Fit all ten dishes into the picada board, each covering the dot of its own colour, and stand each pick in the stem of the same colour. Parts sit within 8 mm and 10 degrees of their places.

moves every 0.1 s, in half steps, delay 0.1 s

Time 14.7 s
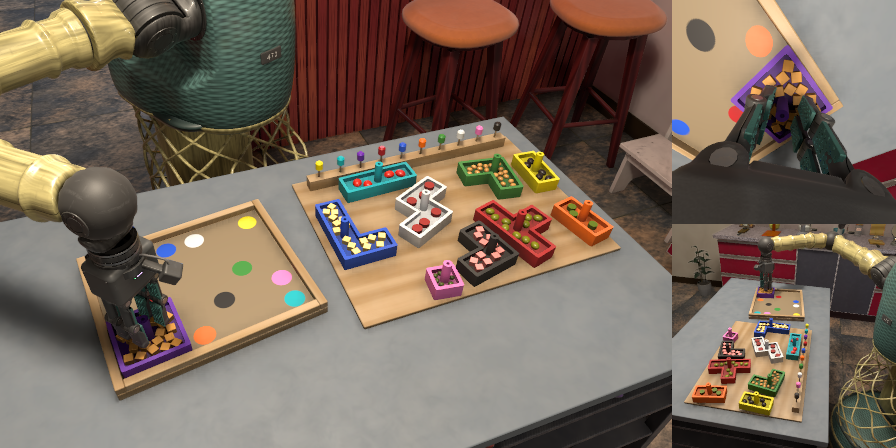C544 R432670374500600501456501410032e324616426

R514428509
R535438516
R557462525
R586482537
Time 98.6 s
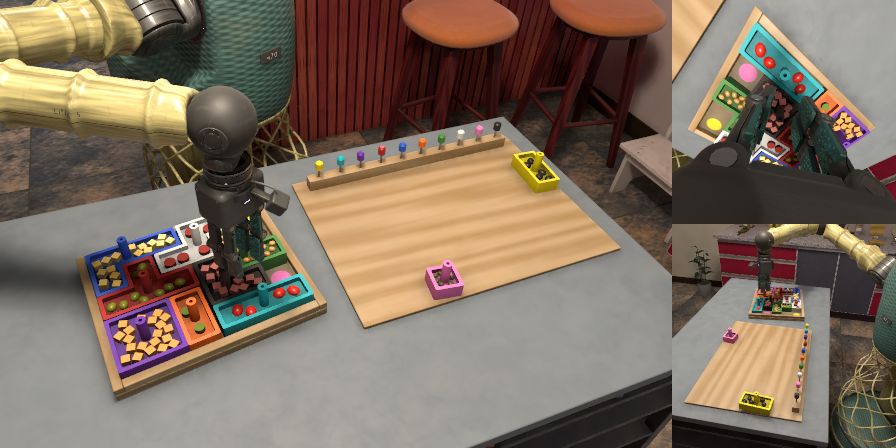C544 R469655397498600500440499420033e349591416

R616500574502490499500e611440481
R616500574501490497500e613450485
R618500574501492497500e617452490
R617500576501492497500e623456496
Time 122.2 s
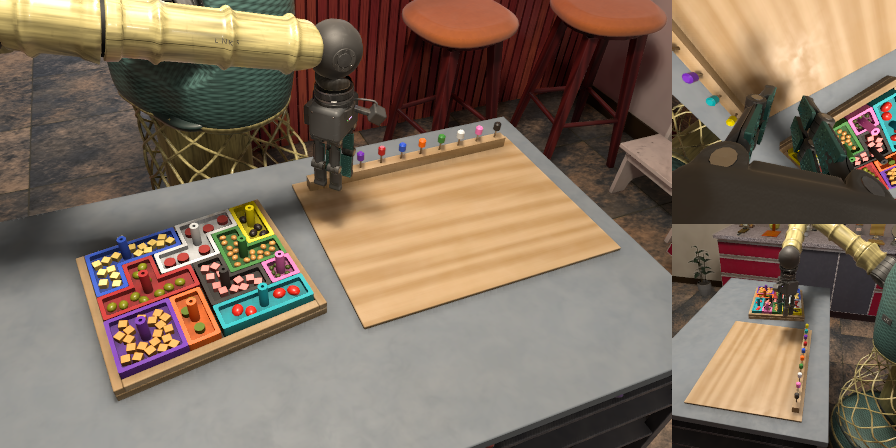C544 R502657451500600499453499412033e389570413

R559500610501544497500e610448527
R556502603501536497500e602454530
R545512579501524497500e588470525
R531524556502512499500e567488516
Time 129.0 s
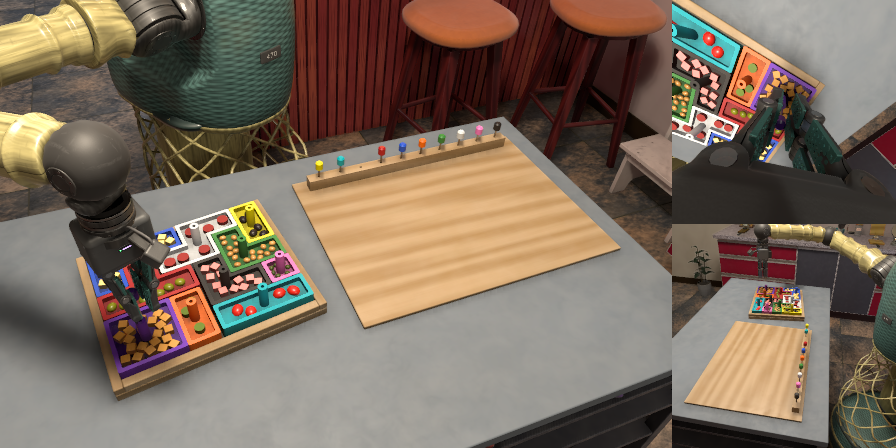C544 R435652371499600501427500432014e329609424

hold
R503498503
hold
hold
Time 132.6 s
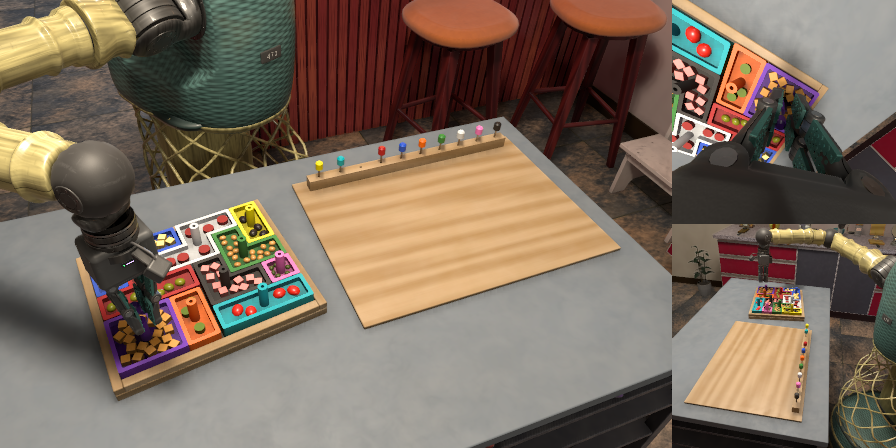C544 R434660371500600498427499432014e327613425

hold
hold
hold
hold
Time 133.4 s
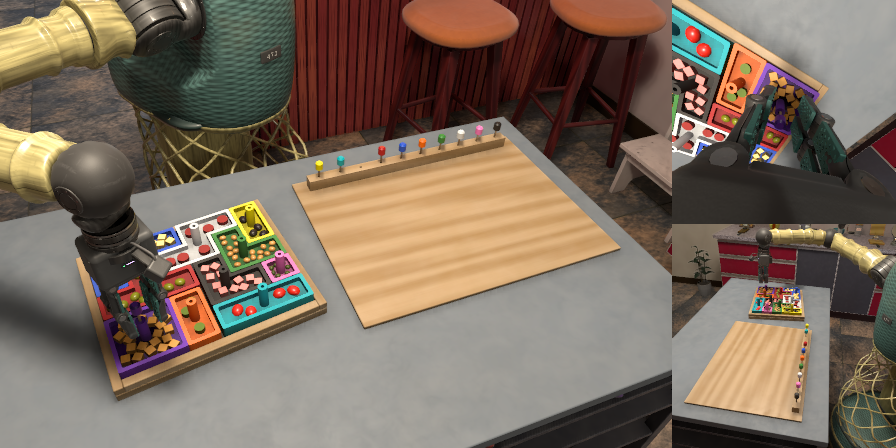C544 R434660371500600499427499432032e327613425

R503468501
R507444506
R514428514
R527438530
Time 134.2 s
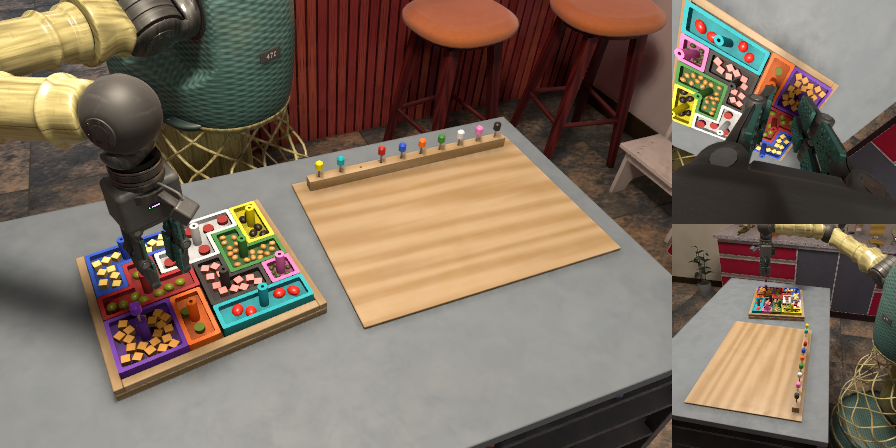C544 R445644383499600498426498433032e332604422

R594500600502504499500
R592500601502504499500
R592500601502506499500e570442481
R593500603504506499500
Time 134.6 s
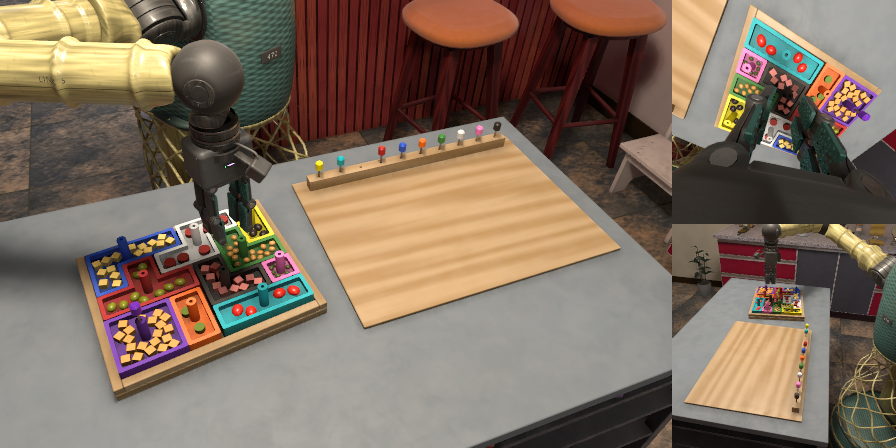C544 R464644404498600498424497435032e344591419

R595500602504504499500
R595498602502504499500e597432489
R593500603502504499500e602438491
R593502603504504499500e606440496
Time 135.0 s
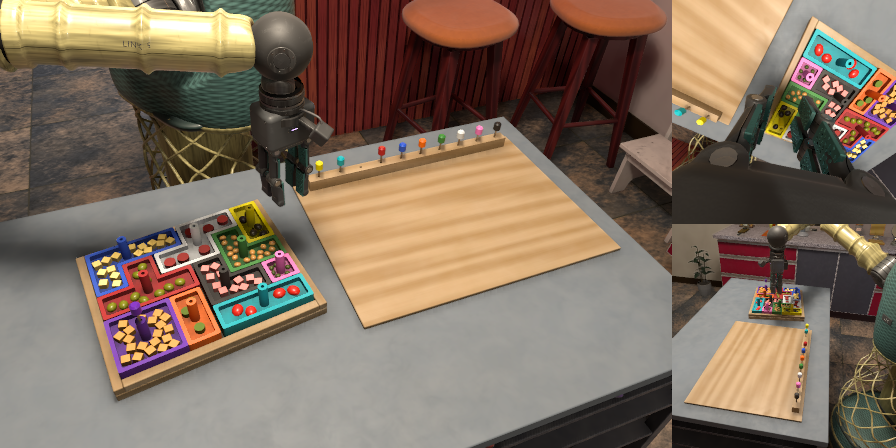C544 R483644426497600499422497438032e363576416

R595500602504506499500e615442502
R595498604e621446506
R595498604502504499500e623450511
R595500602504506499500e624454519
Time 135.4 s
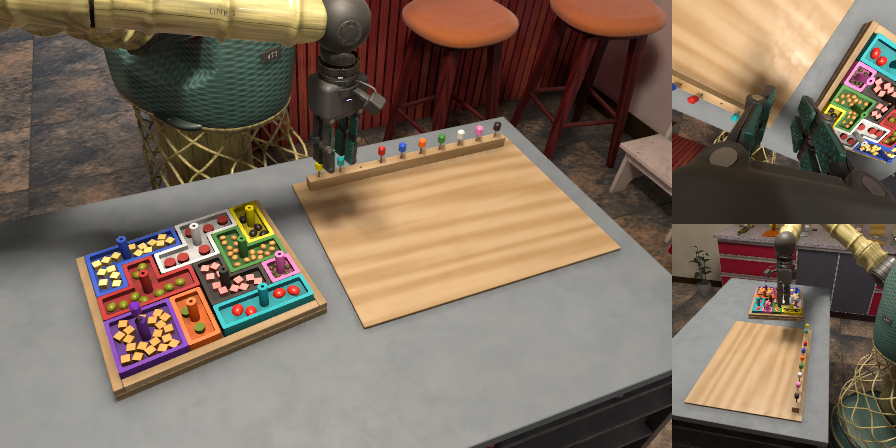C544 R503644447497600500420498440032e388563416

R594500600504506499500e624460524
R592500601504504499500e624466530
R592500601502504499500e624470535
R584498591e609478536
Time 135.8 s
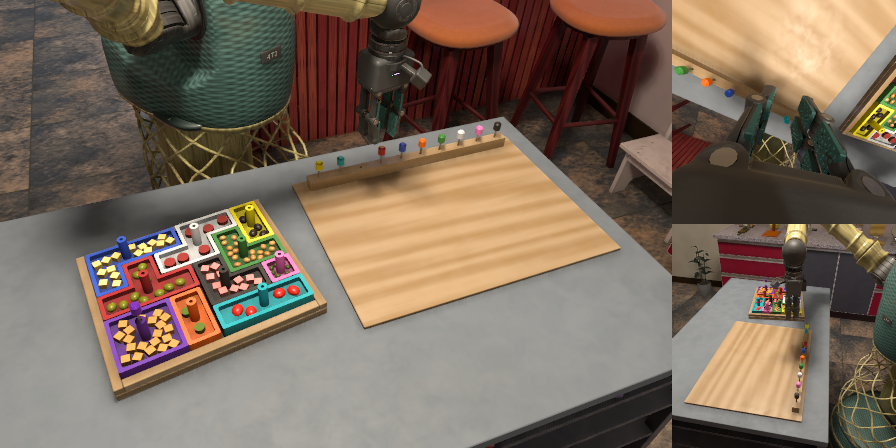C544 R522644469496600502418498443032e415554421

R571502575502502499500e591484533
R553522556503502497500e572498523
R537544539e558510511
R522566523502502499500e548522500
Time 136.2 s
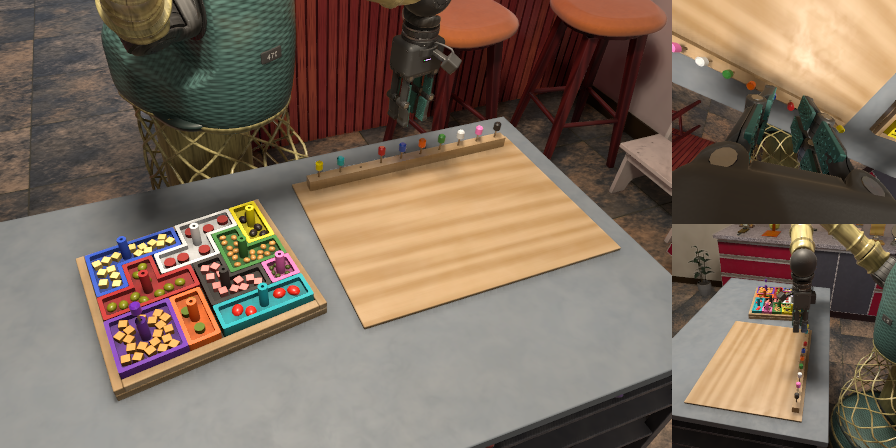C544 R535647484497600502417498445032e436550429

R512576513e539528495
R506564504e526524494
R503542501e513516495
R500520500
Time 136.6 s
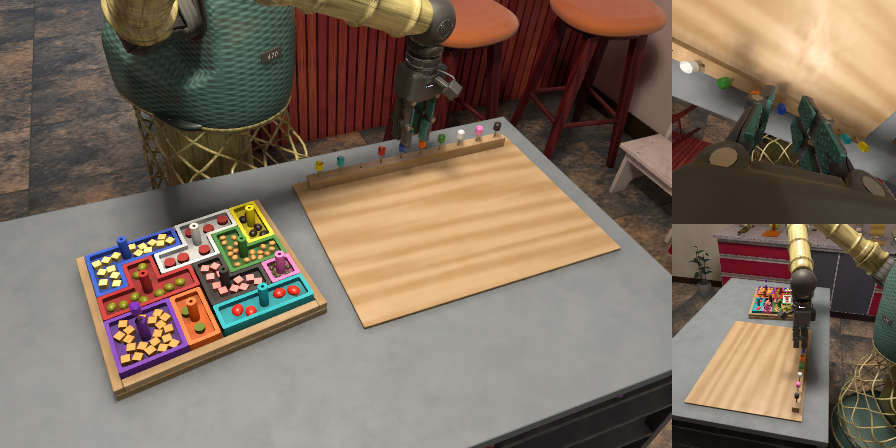C544 R538661486496600503416498445032e445555429

R500508500
R500502500
hold
hold
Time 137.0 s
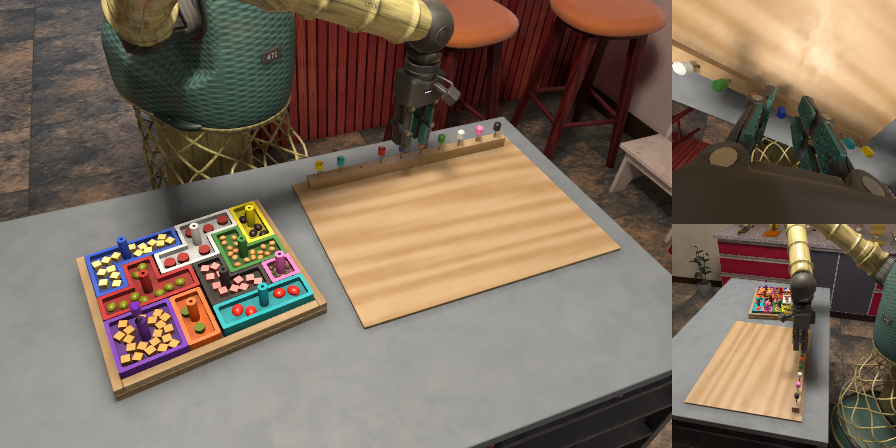C544 R538663486497600503416499445032e446556428

hold
R500510500
R500520500
R498528501
R499530503499500498500
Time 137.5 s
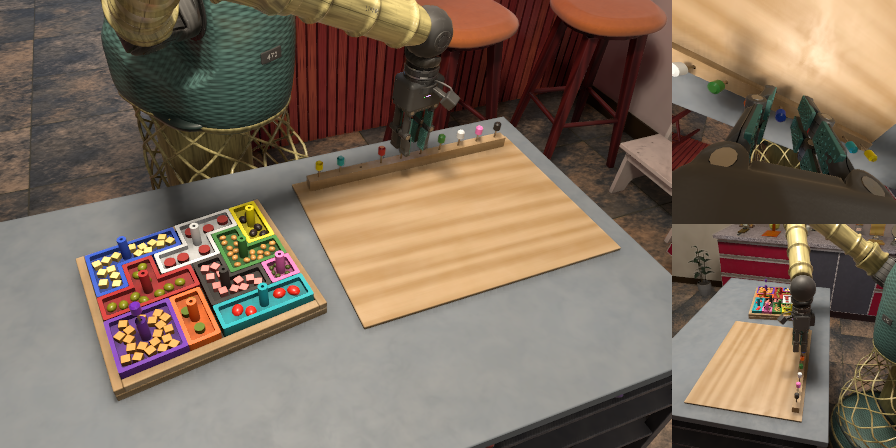C544 R538666486497600503416499446032e447557428

R499522503e503512492
R498510501e501510493
Re499504496
hold
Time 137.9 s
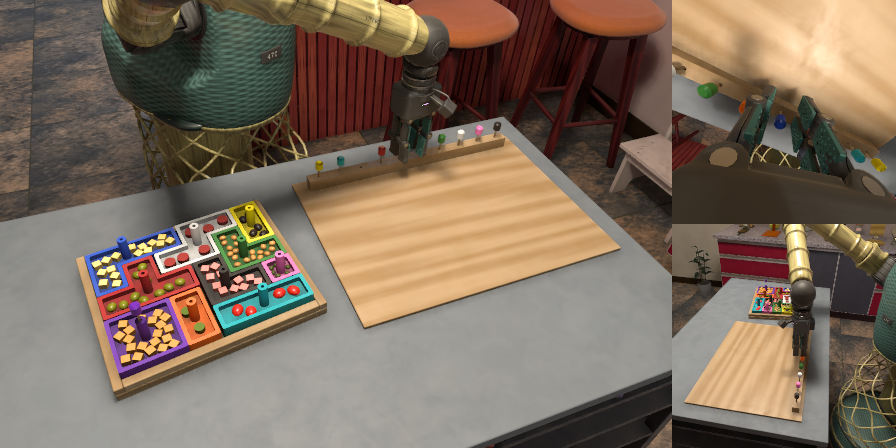C544 R537670486497600503416499446032e448559427

R501500502
hold
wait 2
R500500500500500500474
hold
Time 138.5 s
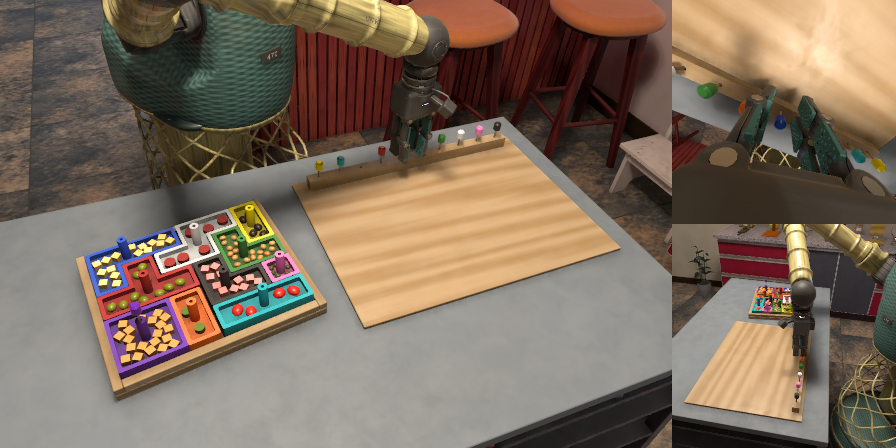C544 R537670486497600503416499446032e448559427

hold
hold
hold
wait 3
R500486500
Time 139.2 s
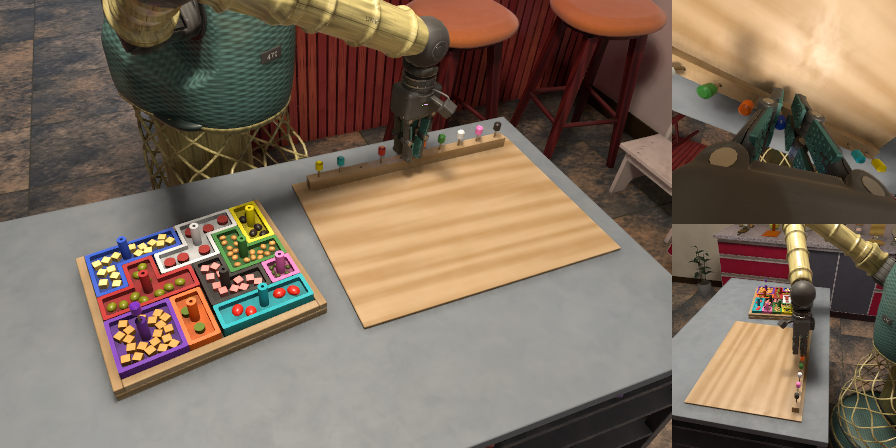C544 R537670486497600503416499446014e448559427

R500470500
R501446502
R498428501e472474505
R486426491e455478496
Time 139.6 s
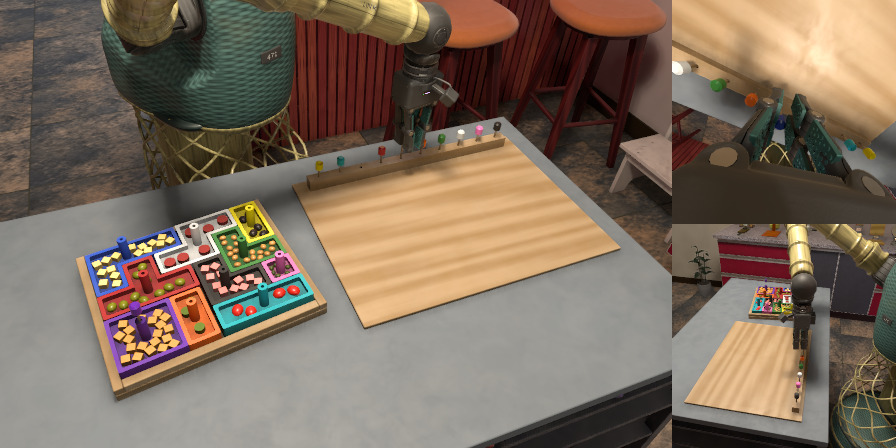C544 R538662486498600503416500445014e445556428

R465438477e440482490
R438450462500498500500e415488480
R415462450500494500500e392498472
R400472439500492500500e373510469
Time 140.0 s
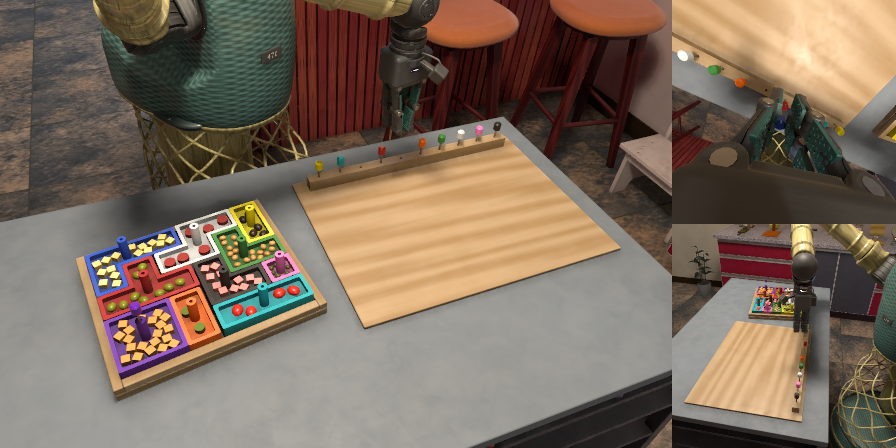C544 R528649480498600503417500445014e432552426

R389482432501492502500e364522468
R385492432499490503500e359532470
R384496430498488501500e355542476
R386500431498488501500e355550483
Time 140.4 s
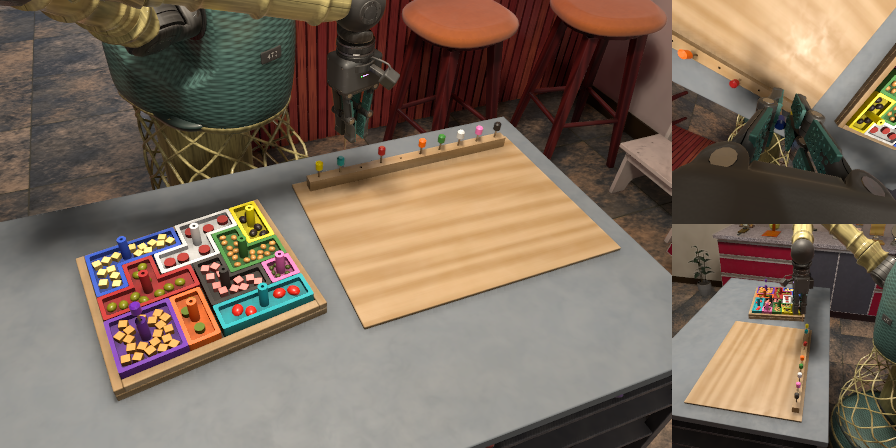C544 R504646466499600503421501439014e403556419

R386500431499490503500e356558489
R384500430497490503500e354570496
R384502430497488503500e356582501
R387502433498488501500
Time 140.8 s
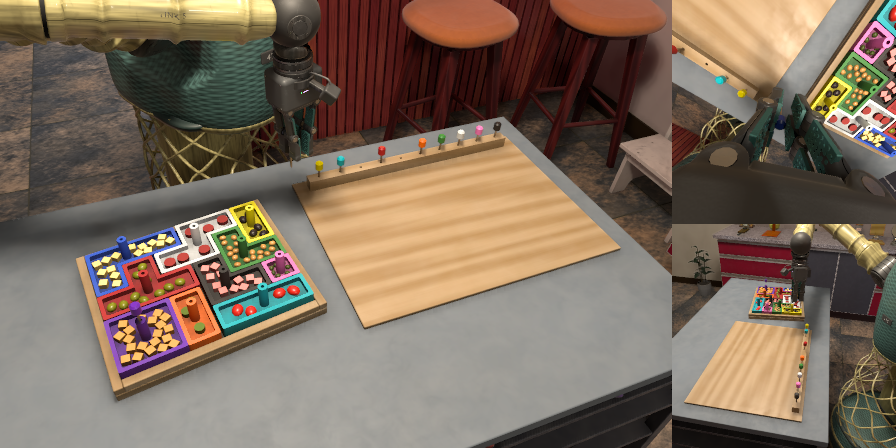C544 R480646451499600502426501432014e371570416

R390502434498490501500
R390500434499490503500
R390500434499490503500
R390502436497490503500
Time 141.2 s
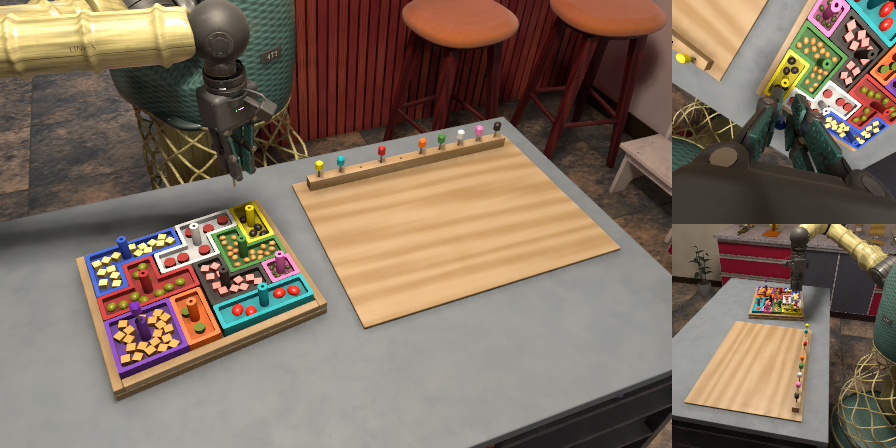C544 R456646437500600502432501427014e341591420

R390504434496490501500
R388506435499490503500
R388508435499492503500
R401512441499494503500e448606549
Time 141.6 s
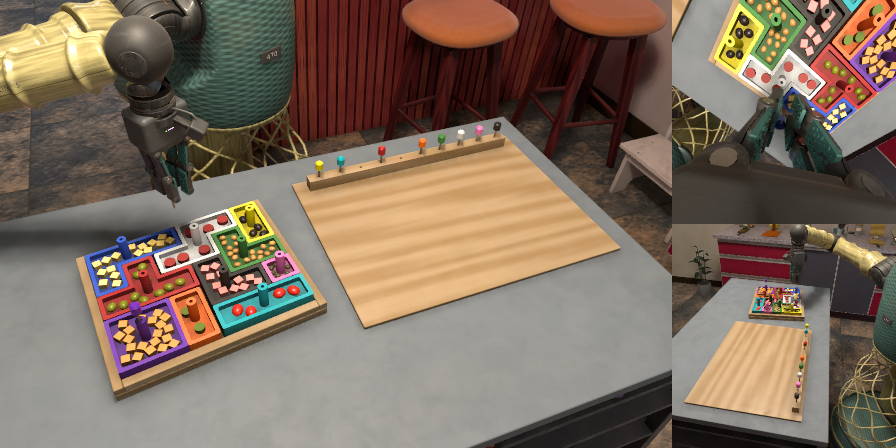C544 R433647423500600502438502422014e320620429

R418516451e460572544
R441516465
R466516479
R486512491e486504514
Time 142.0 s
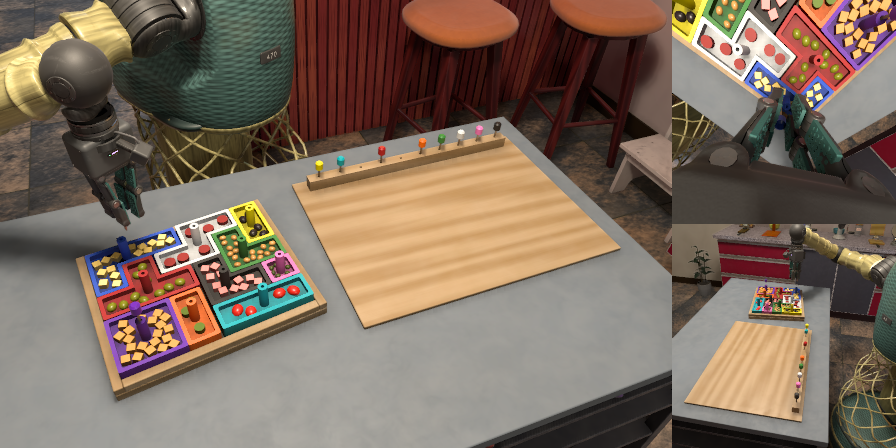C544 R417650414500600502439501421014e311639438

R495508498
hold
hold
hold
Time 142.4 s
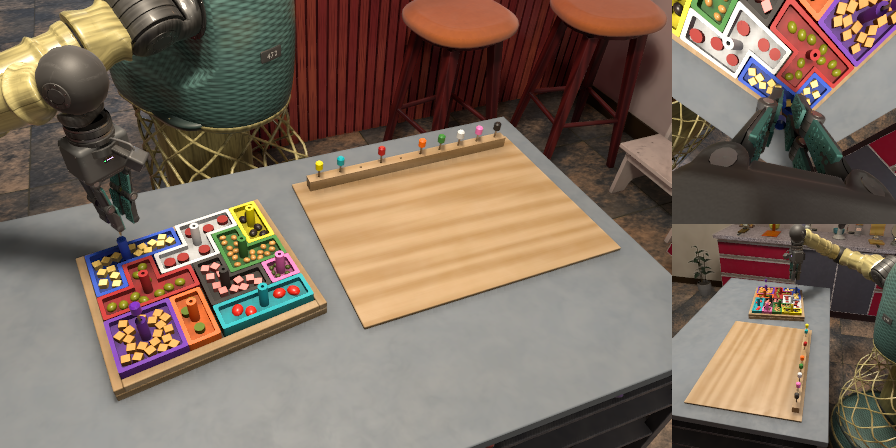C544 R416652413499600501439500421014e309640440

hold
hold
hold
hold
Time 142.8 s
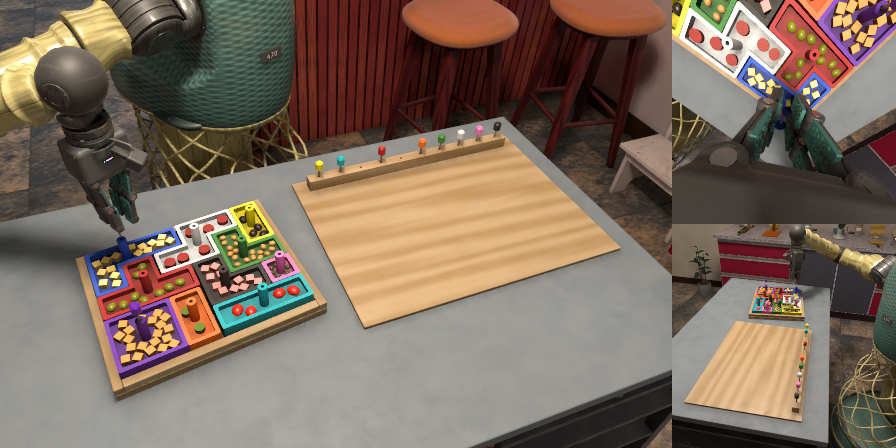C544 R416652413499600501439501421014e309640440

hold
R501500502498500501500
R501502502496500500500
R501504502
R501508502
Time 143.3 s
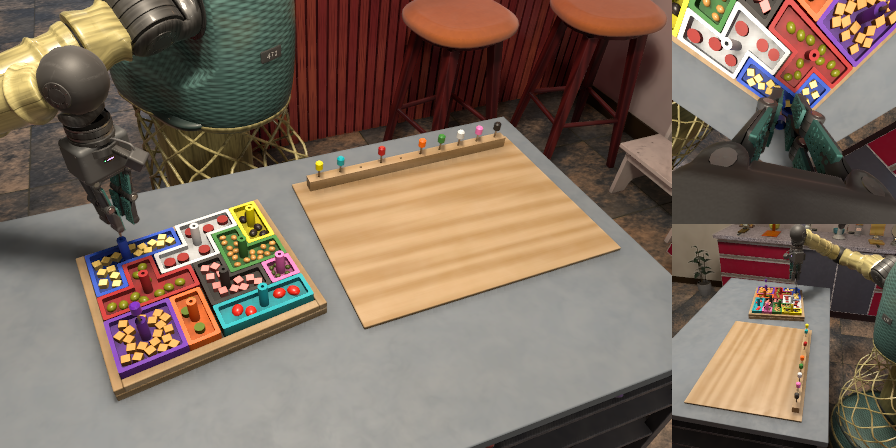C544 R416652413500600499439499421014e309640441

R502510499
R502510499
R501508502
R501508502
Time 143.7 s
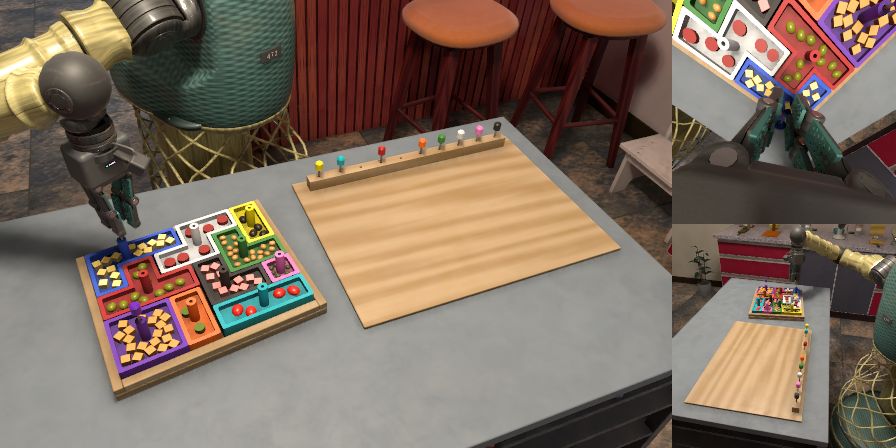C544 R416654413499600499439499421014e309641441

R501510502
R501510502
R500510500
R500508500
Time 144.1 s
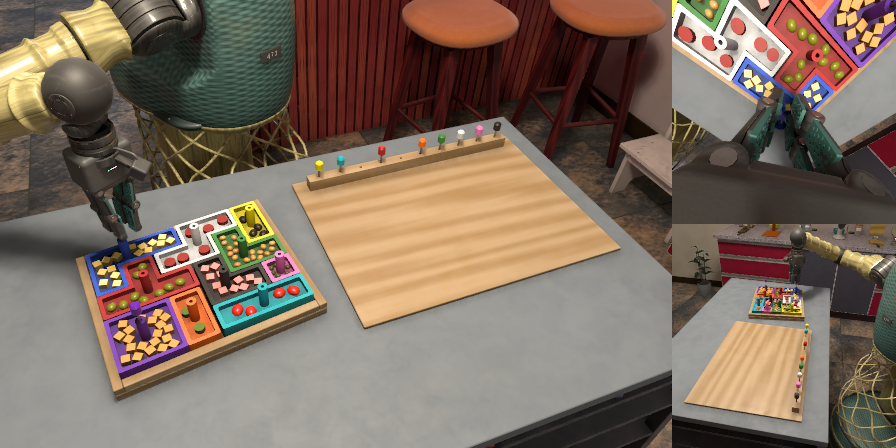C544 R416657413500600499439499421014e308642442

R501510502
R501510502
R501508502
R501506502
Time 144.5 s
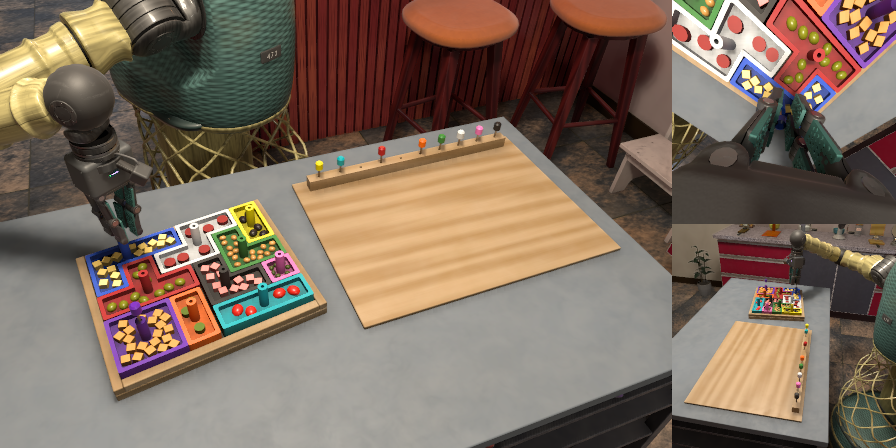C544 R416659413500600499439499421014e308643443

hold
hold
hold
R502500499500500500518
hold
